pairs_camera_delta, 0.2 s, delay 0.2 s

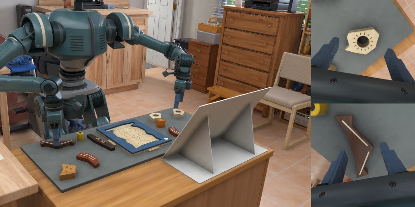R -367 131 1261, -2 93 36, 22 35 -91, 59. L 111 -5 1628, -13 92 36, 30 -31 90, 82. Base. Camera 633, 7 -94 -35

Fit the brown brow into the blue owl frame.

R: position x=+0 y=+13 z=+5 rotation rx=-0.1 ry=+0.0 rz=-0.1 | L: position x=+0 y=+0 z=+0 | base forward=+0 left=+0 turn_left=+0.0
